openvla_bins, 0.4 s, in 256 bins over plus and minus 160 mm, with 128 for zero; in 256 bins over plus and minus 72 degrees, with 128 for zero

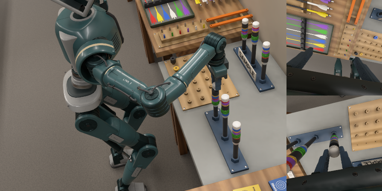R 284 -44 1443, 16 68 72, -23 -68 69, 28. L 163 -622 1772, 16 68 72, 20 69 -70, 110. Base. Camera 2049, -16 -68 -72

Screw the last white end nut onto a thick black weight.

127 131 132 128 128 128 35 128 128 128 128 128 128 255 128 128 128
